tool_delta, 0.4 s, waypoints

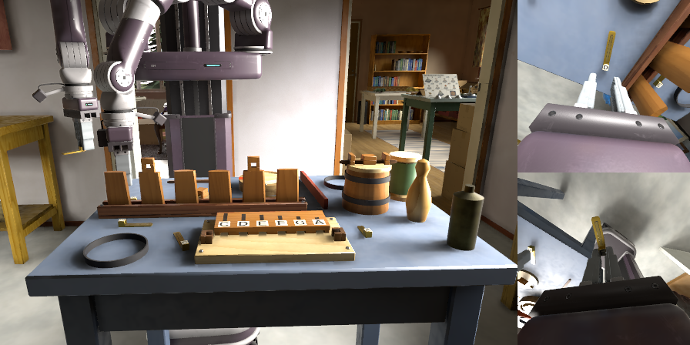R -455 190 931, 0 100 -1, -77 1 63, 11. L -307 240 789, -1 100 -1, 30 0 -95, 29. Base. Camera 299, 0 28 96, 100 1 0

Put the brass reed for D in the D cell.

R500500500500500500489 L505501545
